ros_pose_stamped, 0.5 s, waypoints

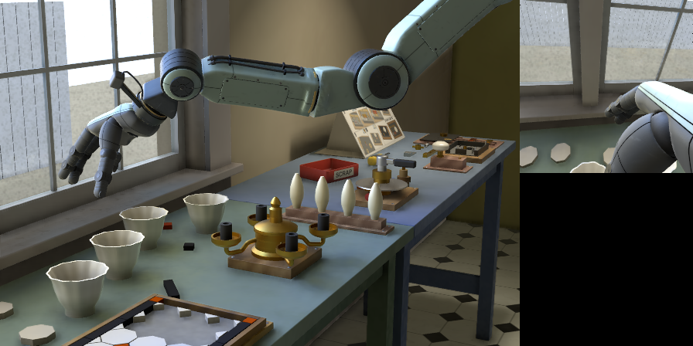R 893 22 1043, 43 24 -87, 49 -87 0, 115, tips 19 -13 148, 31 125 149, 8 126 150, -13 48 79. Base. Camera 712 1388 1377, -9 -97 -23, -100 10 0
pose: {position: {x: 0.8930, y: 0.0224, z: 1.0432}, orientation: {x: -0.934, y: -0.247, z: -0.249, w: 0.065}}
gripper: {position: 0.1152}
thumb: {thumb_x: 0.0194, thumb_y: -0.0129, thumb_z: 0.1475}
index: {index_x: 0.0310, index_y: 0.1254, index_z: 0.1491}
middle: {middle_x: 0.0081, middle_y: 0.1257, middle_z: 0.1496}
ring: {ring_x: -0.0134, ring_y: 0.0483, ring_z: 0.0794}
base: {forward: 0.0000, left: 0.0000, turn_left: 0.000}

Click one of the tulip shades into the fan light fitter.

pose: {position: {x: 0.8930, y: 0.0223, z: 0.9280}, orientation: {x: -0.934, y: -0.246, z: -0.249, w: 0.065}}
thumb: {thumb_x: 0.0194, thumb_y: -0.0131, thumb_z: 0.1476}
index: {index_x: 0.0309, index_y: 0.1249, index_z: 0.1489}
middle: {middle_x: 0.0081, middle_y: 0.1253, middle_z: 0.1494}
ring: {ring_x: -0.0135, ring_y: 0.0489, ring_z: 0.0788}
